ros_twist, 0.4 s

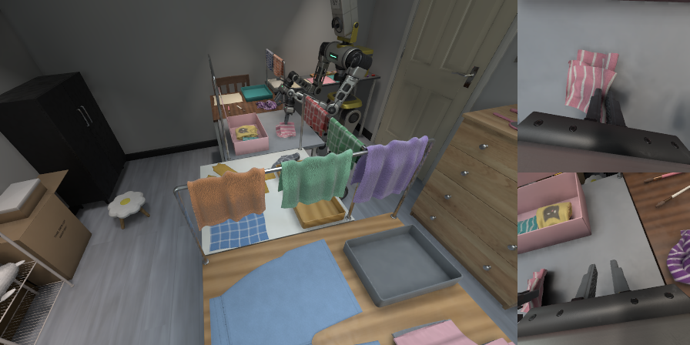R 464 -153 940, 64 0 -77, 0 -100 0, 25. L 454 72 855, 20 6 -98, -15 -98 -9, 10. Base. Camera 901 1453 1583, -12 -76 -64, -98 21 -6

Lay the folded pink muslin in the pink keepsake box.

right_twist: {linear: {x: 0.000, y: 0.000, z: 0.000}, angular: {x: 0.00, y: 0.00, z: 0.00}}
right_gripper: {position: 0.025}
left_twist: {linear: {x: 0.033, y: 0.045, z: 0.103}, angular: {x: -0.11, y: -0.13, z: 0.06}}
left_gripper: {position: 0.007}
cmd_vel: {linear: {x: 0.000, y: 0.000}, angular: {z: 0.000}}
